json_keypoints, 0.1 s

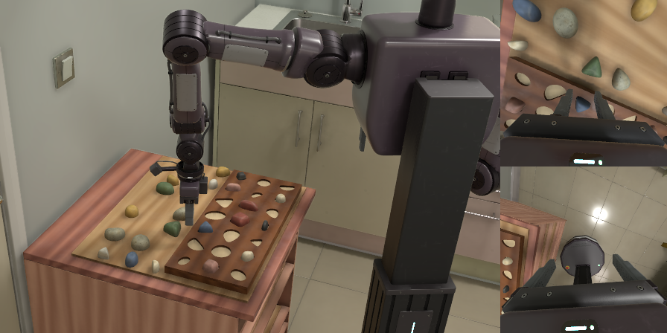R 373 -44 983, 0 0 -100, 0 -100 0, 110. L 191 508 876, 1 0 -100, 100 -6 1, 41. Base. Camera -1308 551 1915, 85 -11 -51, -10 -99 5
{"right": {"points": [372.9, -44.3, 1103.3, 372.6, 20.6, 983.2, 372.6, -109.4, 983.4]}, "left": {"points": [190.8, 508.4, 996.4, 221.8, 506.6, 876.6, 161.1, 510.3, 876.2]}, "base": [0.0, 0.0, 0.000]}

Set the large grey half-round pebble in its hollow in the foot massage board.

{"right": {"points": [373.2, -43.6, 1103.3, 372.9, 21.2, 983.2, 372.9, -108.8, 983.4]}, "left": {"points": [189.5, 558.5, 996.3, 221.9, 557.0, 876.4, 158.1, 559.7, 876.1]}, "base": [0.2, 0.1, 0.000]}
